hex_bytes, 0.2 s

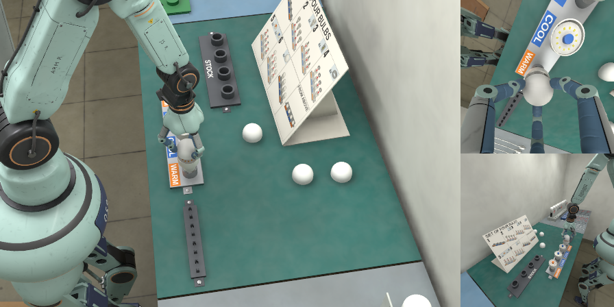R -133 1144 929, 0 100 0, 99 0 16, 47, tips 0 -30 146, 28 16 146, -27 16 146. Base. Camera 1265, -2 78 62, 100 2 0

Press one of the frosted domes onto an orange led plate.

800800813800800800C708008008007E27F07F381F7F77F3800800800
